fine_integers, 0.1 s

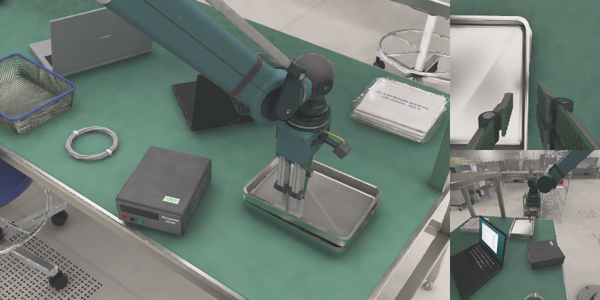R 345 -776 111, 0 0 -100, -74 67 0, 38. Camera -558 -482 1004, 76 -12 -63, -13 -99 2
34471,-77587,11112,-12667,28739,33,3778

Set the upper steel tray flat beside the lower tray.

34587,-77880,8412,-12668,28740,43,3778
